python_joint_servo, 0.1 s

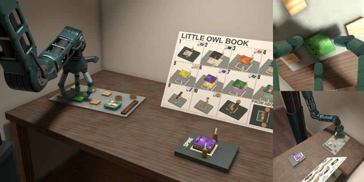R joints 8 15 91 16 -69 156, 527 -32 889, 0 0 -100, -96 -26 0, 65, tips 0 -41 152, 36 21 152, -36 21 153. Torso joints 767. Base. Camera -461 -374 1330, 92 10 -39, 12 -99 2
arm.servo_j([0.134, 0.259, 1.593, 0.272, -1.207, 2.729])
arm.gripper.move(0.065)
arm.move_thumb(0.000, -0.041, 0.152)
arm.move_index(0.036, 0.021, 0.152)
arm.move_middle(-0.036, 0.021, 0.153)
torso.move(0.767)
base.move(0.000, 0.000, 0.000)

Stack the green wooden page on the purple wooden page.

arm.servo_j([0.135, 0.254, 1.550, 0.284, -1.163, 2.705])
arm.move_middle(-0.036, 0.021, 0.152)
